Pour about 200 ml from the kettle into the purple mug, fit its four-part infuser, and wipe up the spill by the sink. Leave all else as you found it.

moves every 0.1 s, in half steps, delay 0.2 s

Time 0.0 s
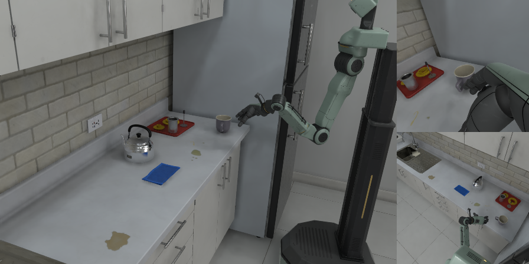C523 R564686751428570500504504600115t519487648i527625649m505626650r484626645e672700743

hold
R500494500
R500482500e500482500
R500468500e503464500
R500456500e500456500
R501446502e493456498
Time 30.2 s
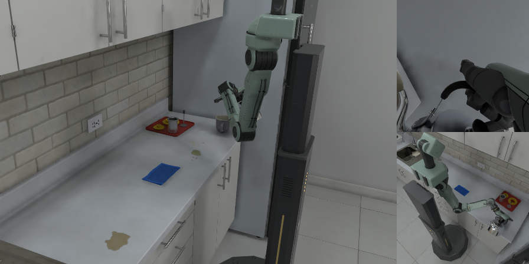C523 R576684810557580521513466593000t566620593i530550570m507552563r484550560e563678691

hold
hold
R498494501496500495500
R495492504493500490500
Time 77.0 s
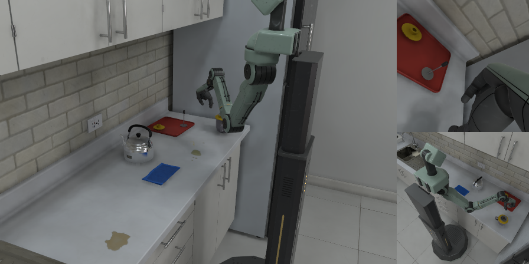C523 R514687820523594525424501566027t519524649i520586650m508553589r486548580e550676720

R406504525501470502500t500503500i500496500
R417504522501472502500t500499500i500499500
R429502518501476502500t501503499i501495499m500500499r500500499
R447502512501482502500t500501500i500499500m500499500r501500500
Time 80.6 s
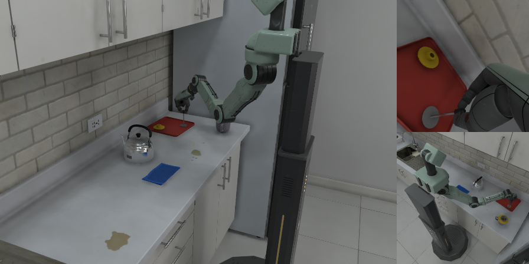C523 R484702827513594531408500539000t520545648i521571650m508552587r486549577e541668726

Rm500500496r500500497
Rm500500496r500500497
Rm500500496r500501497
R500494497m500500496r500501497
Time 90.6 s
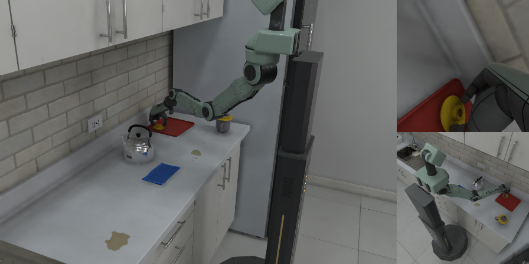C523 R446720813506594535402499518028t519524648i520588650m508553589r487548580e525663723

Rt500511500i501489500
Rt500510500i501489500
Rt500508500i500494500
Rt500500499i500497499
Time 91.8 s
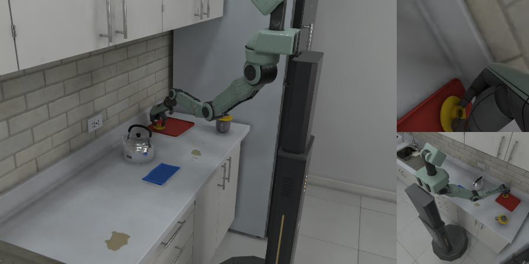C523 R446720813506594535402499518011t520534648i521576650m508553583r487549573e525663723

R500498500t501514497m500500496r500501497
R500488500
R503476500m500500497r500501497
R513458500500502500500
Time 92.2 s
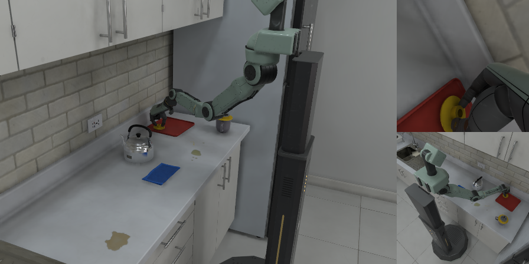C523 R446719813506594535402499518011t520534648i521576650m508553578r487550570e525663723

R527446500500504500500m500501498r500501498
R556446498500510500500
R586456498499514498500
R599460499499514498500
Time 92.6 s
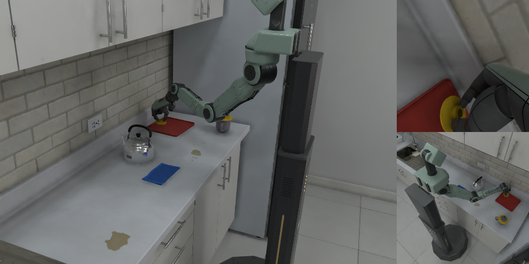C523 R453709813507593535402499522011t520535649i521576650m508554576r487551567e529667721

R602460499499516498500
R602460499499516498500
R600462500499516498500
R600462500499516498500
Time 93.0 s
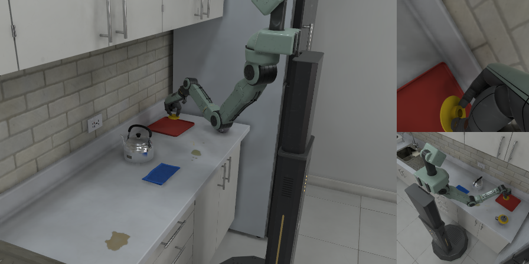C523 R475700812511593534406499533011t520535649i521576650m508554576r487551567e539675717

R602462499498516497500
R600460498498516497500
R600460498499516498500
R600460500499516498500
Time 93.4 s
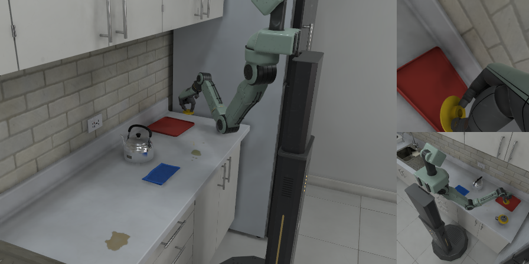C523 R497691812515594532410499544011t520535649i521576650m508554576r487551567e547679716

R600462500499516498500
R602462499499516498500
R602460499499516498500
R600460500499516498500
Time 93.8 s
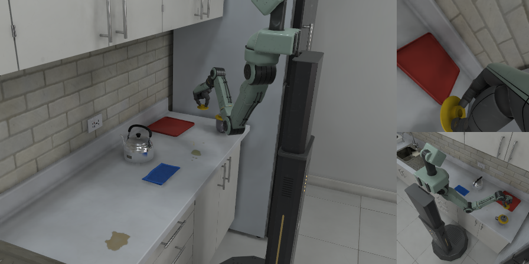C523 R519682811518594530416499554011t520535649i521576650m508554576r487551567e555680716

R597462500499516498500
R587466500499514498500
R572472499499512498500
R546490501
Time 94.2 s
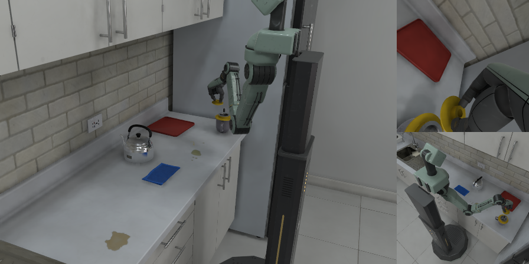C523 R540674811521594528422499563011t520535649i521576650m508554576r487551567e562679719

R523504501499504498500
R507508500
hold
hold
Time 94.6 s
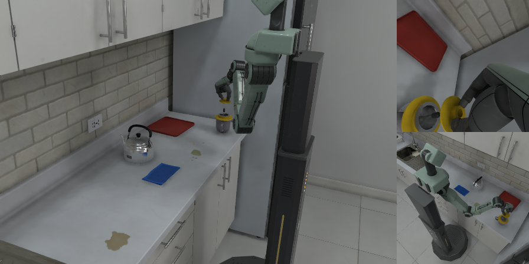C523 R546673811523594527425500566011t520535649i521576650m508554576r487551567e565679719

hold
R500504500
R498512501
R496524501
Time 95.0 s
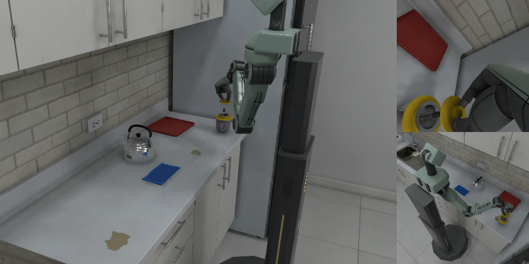C523 R546674811523594527425500566011t520535649i521576650m508554576r487551567e565679719

R496532501
R496530501
R498524501
R500522500
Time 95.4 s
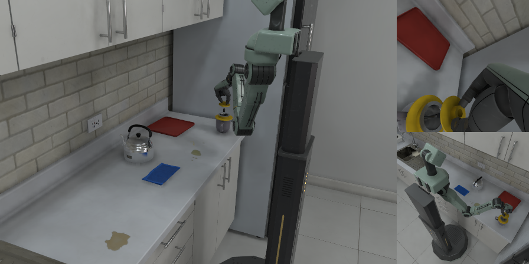C523 R546680811523594526425500566011t520535649i521576650m508554576r487551567e565681716

R500520500
R502522499
R502526499
R502528499
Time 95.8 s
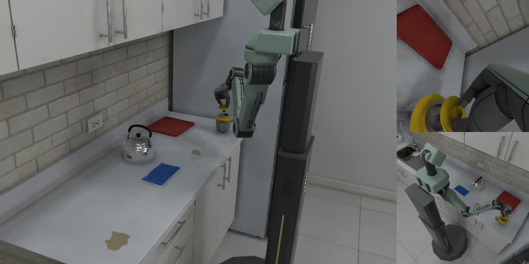C523 R546685811523594526425500566011t520535649i521576650m508554576r487551567e565683713

R502530499
R502528499
R502522499
R500516500
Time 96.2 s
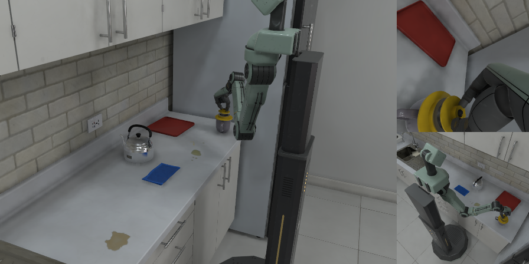C523 R546691811523594526425500566011t520535649i521576650m508554576r487551567e566685710

R500514500
hold
hold
hold
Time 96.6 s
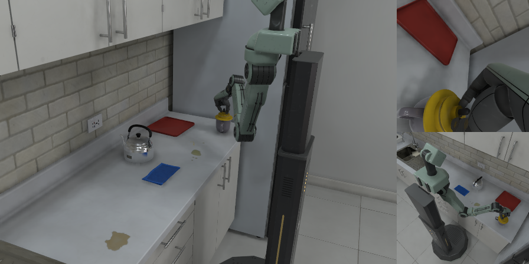C523 R546694811523594526425500566011t519535649i521576650m508554576r487551567e566686708

Rt501507498i501494498
Rt499500500i500499500
Rt500499500i500501500
hold
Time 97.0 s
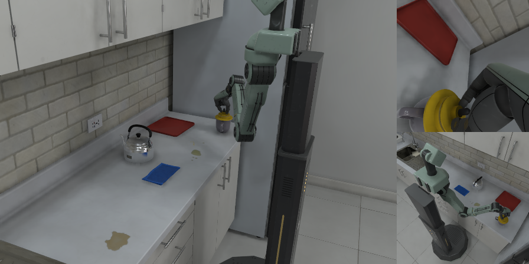C523 R546694811523594527425500566012t519534649i521577650m508554576r487551567e566686708

Rt500499500i500501500
hold
Rt500495500i499505500m500500501r500500501
Rt500493500i499507500m500500502r500498506
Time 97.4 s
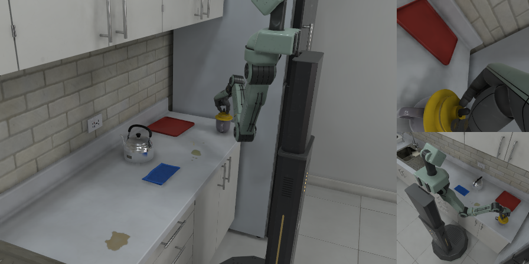C523 R546694811523594527425500566015t519532649i521578650m508554576r487551567e566686708

Rt500495500m500499508r500497508
Rm500500507r500498508
Rm500501506r500500506
Rm500501504r500500504
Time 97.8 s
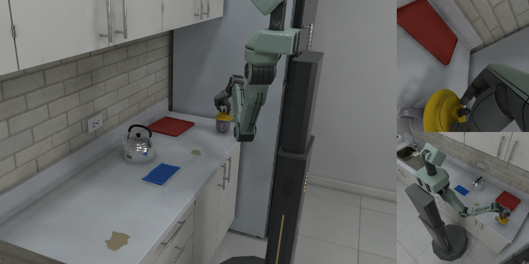C523 R546694811523594527425500566024t519527649i520585650m508553582r487548575e566686708

R500496500
R500488500m500500503
R500472500r500500501
R500454500m500500502
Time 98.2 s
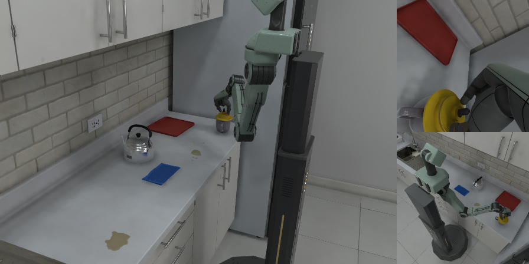C523 R546693811523594527425500566024t519526649i520586650m508554586r487548579e566686709

R500436500
R500420500m500499502
R500418500
R500428500
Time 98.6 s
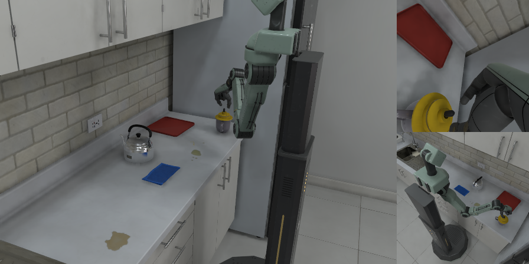C523 R546680811523593527425500566024t519526649i520586650m508553588r487548580e565682716

R500448500
R500466500
R499482498
hold
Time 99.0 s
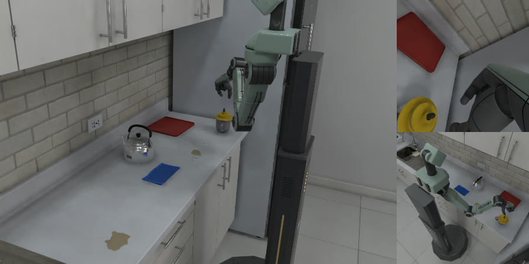C523 R546667811523594527425500566024t519526649i520586650m508553589r487548580e564677723

R500498500
hold
hold
B497500503
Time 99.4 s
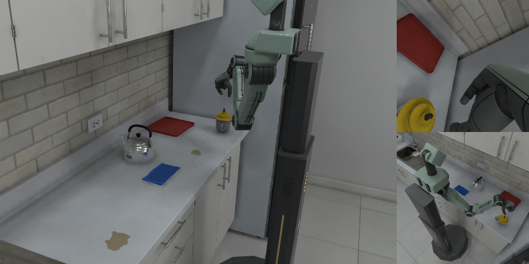C523 R546666811523594527425500566024t519526649i520586650m508553589r487548580e564676724

B488500512
B476499526
R504498495 B464499539
B455498547
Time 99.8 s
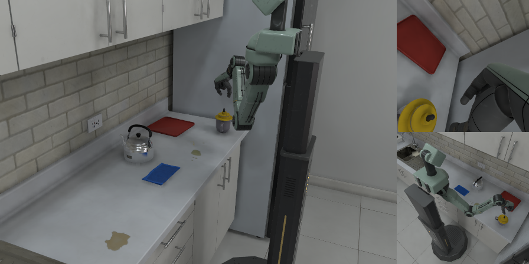C523 R544667808522594527422501563024t519526649i520586650m508553589r487548580e566676721

B449498553
R500498500 B446497556
R498500501 B447497555
B452498551
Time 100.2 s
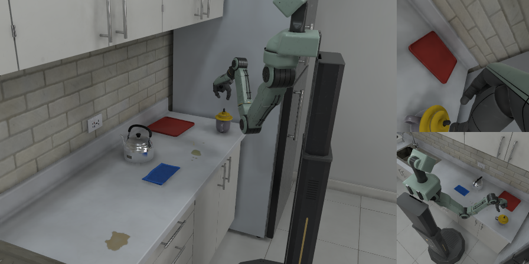C523 R541666789517594531412500548024t519526649i520586650m508553589r487548580e577676709

B459498542
B468499533
R497502502 B480499520
B494500509
